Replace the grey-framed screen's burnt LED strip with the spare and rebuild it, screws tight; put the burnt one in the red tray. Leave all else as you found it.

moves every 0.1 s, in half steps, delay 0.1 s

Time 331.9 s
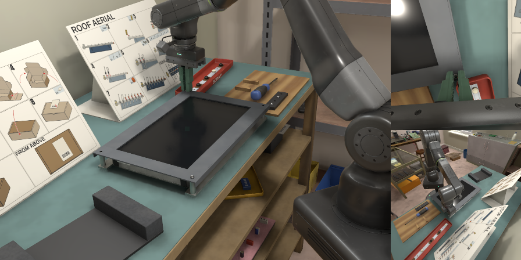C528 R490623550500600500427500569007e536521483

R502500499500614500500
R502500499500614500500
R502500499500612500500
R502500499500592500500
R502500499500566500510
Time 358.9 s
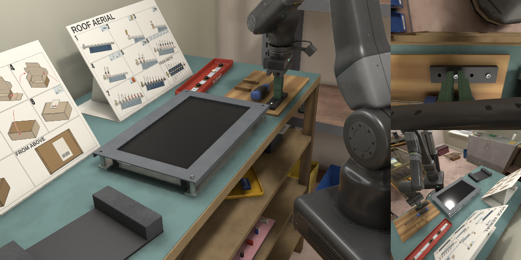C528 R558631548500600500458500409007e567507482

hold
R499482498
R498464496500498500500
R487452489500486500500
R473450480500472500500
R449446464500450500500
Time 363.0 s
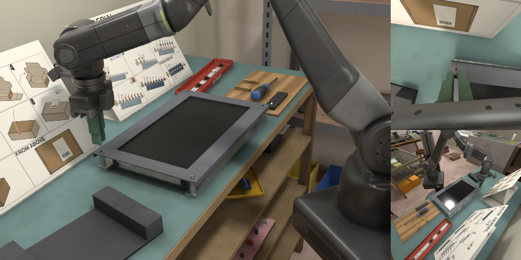C528 R441618465500600500529500596007e520518441

R504524500
R502524499
R502514499
R502508499
R503506501
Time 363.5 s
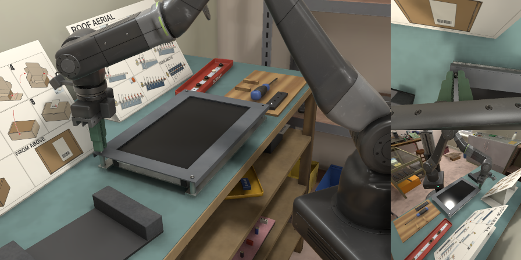C528 R441622465500600500529500596007e519519441

hold
hold
R503500501500548500500
R503500501500596500500
R503500501500614500500
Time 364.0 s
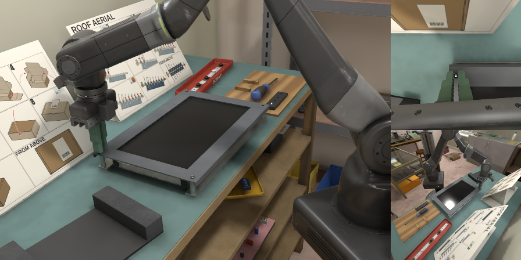C528 R441623465500600500542500591007e518519441

R503500501500616500500
R503500501500616500500
R503500501498616501500
R503500501498616501500
R503500501500618500500
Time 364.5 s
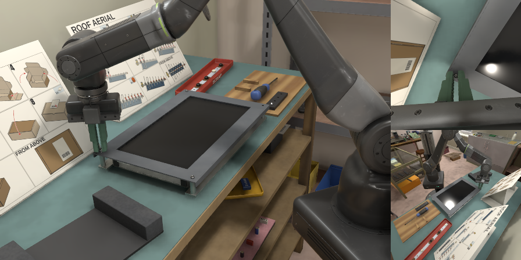C528 R441623465500600500600500494007e518519441

R503500501500618500500
R503500501500616500500
R503500501499616498500
R503500501499616498500
R503500501500616500500
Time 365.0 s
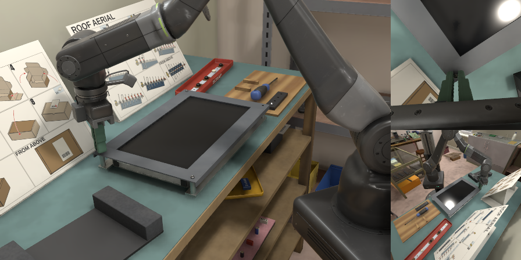C528 R441623465500600500540500409007e518519441

R503500501500616500500
R503500501500616500500
R503500501500616500500
R503500501500616500500
R503500501498616501500
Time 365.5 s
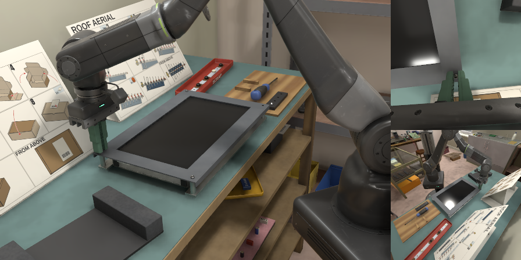C528 R441623465500600500438500422007e518519441

R503500501500616500500
R503500501500616500500
R503500501500616500500
R503500501500618500500
R503500501500616500500
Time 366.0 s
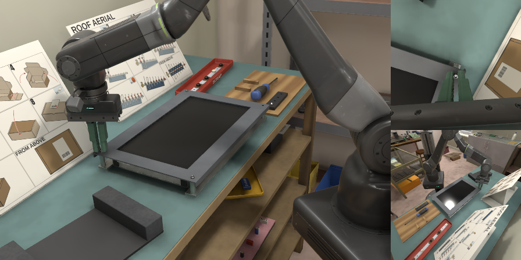C528 R441623465500600500402500519007e518520441

R503500501500616500500
R503500501500616500500
R503500501500612500500
R503500501500592500500
R503500501500568500508
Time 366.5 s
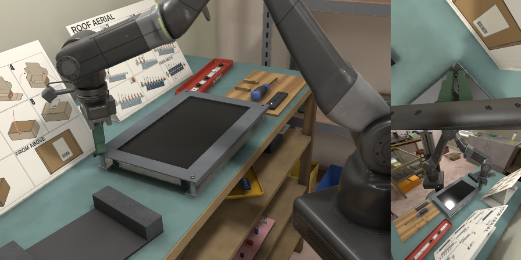C528 R441623465500600500469500595007e518520441

R503500501500536500500
hold
hold
R502500499500500500500
hold
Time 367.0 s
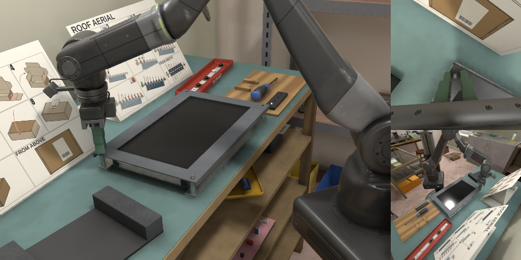C528 R441624466500600500492500600015e518520441

R502498499500492500500
R503498501500452500500
R503498501500408500500
R502498499500388500500
R502498499500386500500
R502498499500384500500
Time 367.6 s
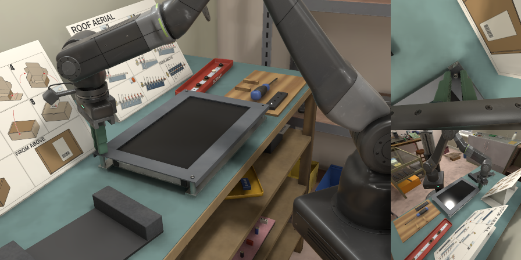C528 R441624466500600500439500579015e518520441

R502498499500384500500
R502498499500384500500
R501498502500386500500
R501498502500386500500
R502498499500384500500
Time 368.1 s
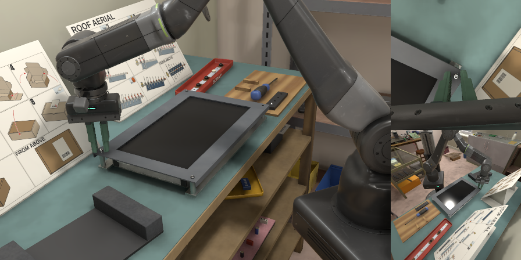C528 R441623465500600500401500484015e518520441

R502498499500384500500
R502498499500386500500
R503500501500386500500
R503500501500384500500
R502498499500384500500
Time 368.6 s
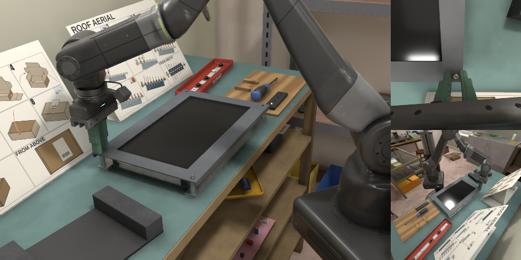C528 R441623465500600500468500405015e518520441

R502498499500384500500
R502498499500386500500
R503498501500386500500
R502498499501384502500
R502498499501384502500
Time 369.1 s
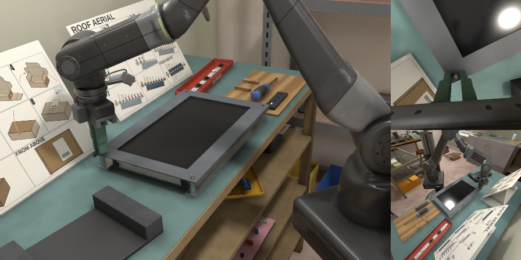C528 R441623465500600500569500427015e518520441

R502498499500384500500
R503498501500386500500
R503500501500386500500
R502498499500384500500
R502498499501384502500
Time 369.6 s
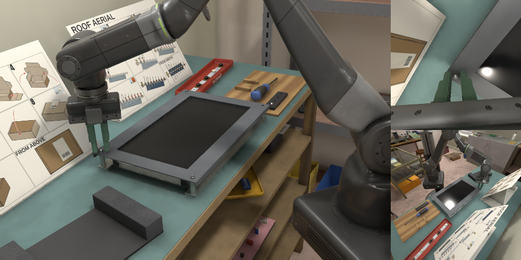C528 R441623466500600500596500527015e518520441

R502498499501390502500
R503498501500410500500
R502498499500434500485
R502498499500464500500
R502498499
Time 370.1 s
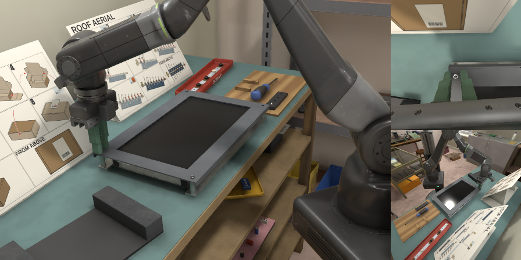C528 R441623465500600500539500592015e518520441

hold
hold
hold
R501500502500548500500
R503500501500596500500
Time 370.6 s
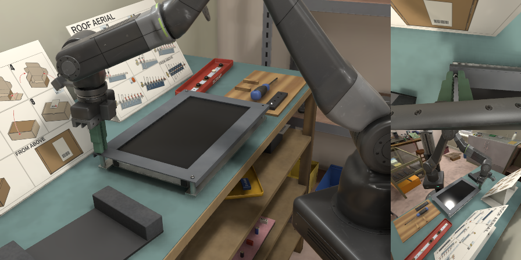C528 R441623465500600500534500594007e518520441

R503500501500614500500
R503500501500614500500
R503500501500614500500
R503500501500616500500
R503500501500616500500
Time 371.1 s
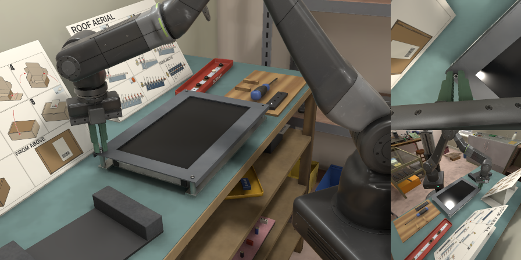C528 R441623465500600500594500533007e518520441

R503500501500614500500
R503500501500614500500
R503500501500616500500
R503500501500616500500
R503500501500616500500
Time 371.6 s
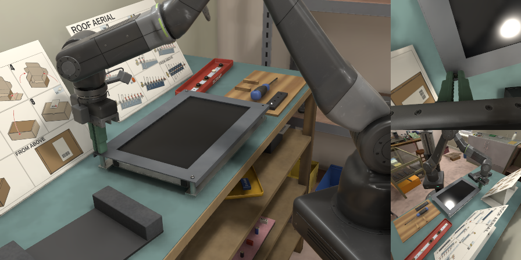C528 R441623465500600500565500424007e518520441

R503500501498616501500
R503500501498614501500
R503500501500614500500
R504500500499616498500
R504500500498616501500
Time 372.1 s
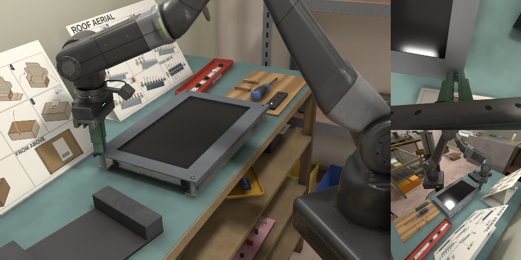C528 R441623465500600500464500407007e518520441

R504500500500616500500
R504500500500614500500
R503500501498614501500
R502500499497616499500
R502500499500616500500
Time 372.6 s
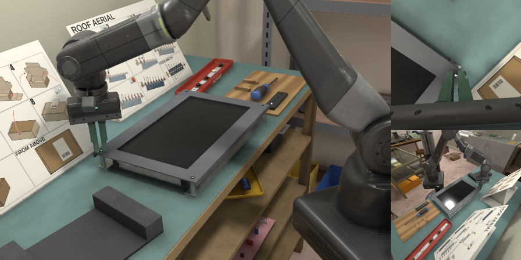C528 R441623466500600500401500488007e518520441

R502500499500616500500
R502500499500616500500
R502500499500614500500
R502500499500610500500
R502500499500592500500
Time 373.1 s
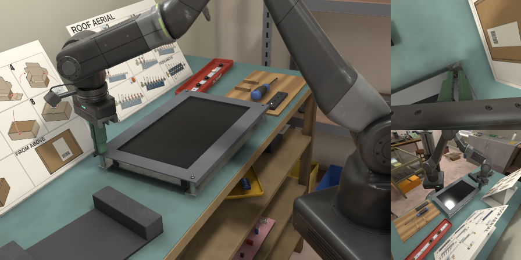C528 R441624465500600500435500576007e518520441

R502500499500566500510
R502500499498534501508
R503500501498512501500
R501500502500502500500
R500498500500492500500
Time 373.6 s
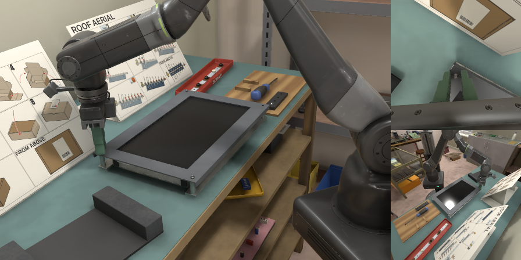C528 R441624465500600500492500600017e518520441

R502498499500450500500
R503498501501408502500
R503498501501390502500
R502498499500386500500
R502498499500384500500
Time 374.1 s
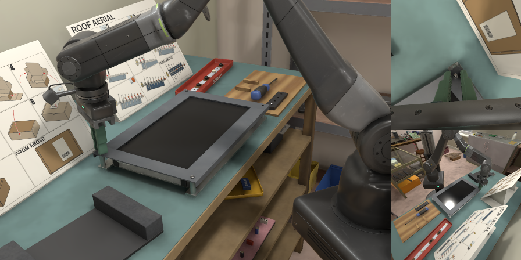C528 R441624466500600500439500580015e518520441

R502498499500384500500
R502498499500384500500
R502498499500384500500
R503498501500386500500
R503498501501386502500
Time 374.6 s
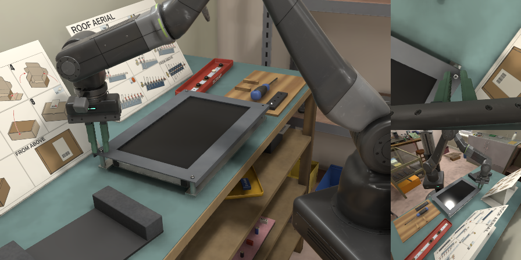C528 R441624465500600500401500483015e518520441

R502498499501384502500
R502498499500384500500
R502498499500386500500
R503500501500386500500
R503498501500384500500
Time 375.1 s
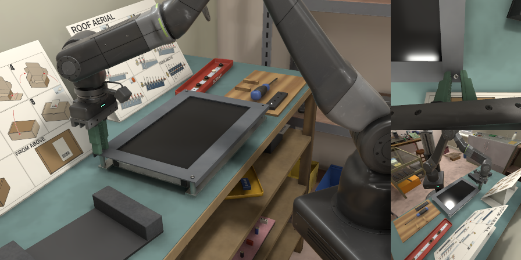C528 R441624465500600500468500405015e518520441

R502498499500384500500
R502498499501384502500
R502498499501386502500
R503498501503386501500
R503500501502384499500
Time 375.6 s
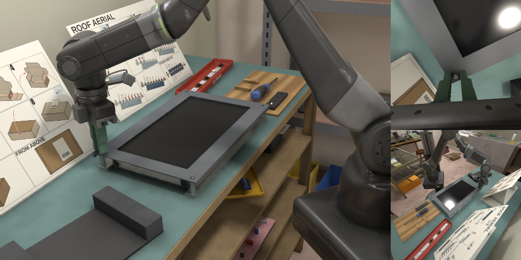C528 R441624465500600500561500421015e518520441

R502498499500384500500
R500498500500384500500
R502498499500386500500
R502500499500386500500
R503498501500384500500
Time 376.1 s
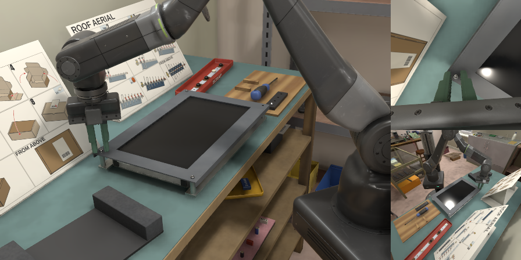C528 R441624465500600500596500527015e518520441

R503498501500388500500
R502498499501410502500
R502498499499434503485
R502498499500464500500
hold
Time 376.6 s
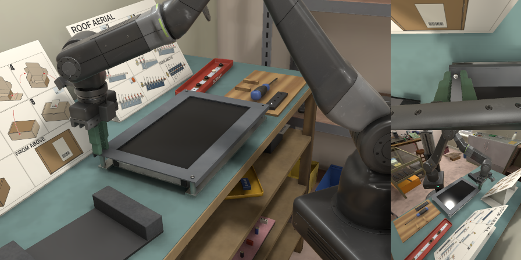C528 R441624465500600500539500592015e518519441

hold
hold
hold
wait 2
R503498501498548501500
R503498501498596501500
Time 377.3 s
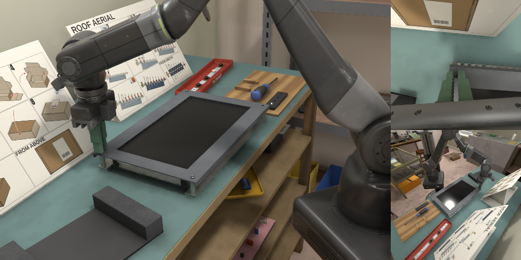C528 R441624465500600500534500594007e518520441

R503498501500614500500
R503500501500614500500
R503498501500614500500
R503498501500614500500
R503498501500616500500
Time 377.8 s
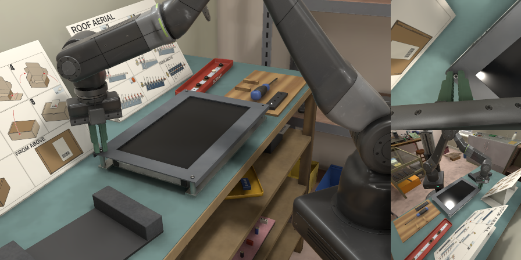C528 R441624465500600500597500522007e518520441

R503500501500616500500
R503500501500616500500
R503500501500616500500
R503500501500614500500
R503500501500614500500
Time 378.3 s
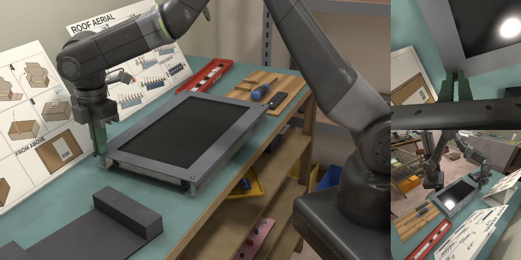C528 R441624465500600500565500424007e518520441

R503500501498616501500
R503500501498616501500
R503500501499616498500
R503500501499614498500
R503500501500614500500
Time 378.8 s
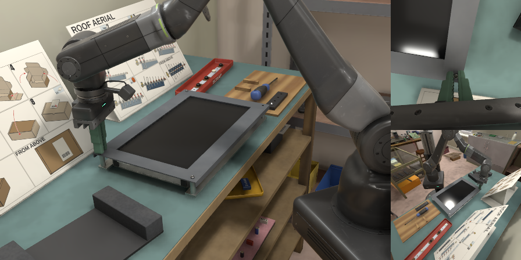C528 R441624465500600500463500407007e518520441

R503500501500616500500
R503500501500616500500
R503500501500614500500
R503500501500614500500
R503500501500616500500
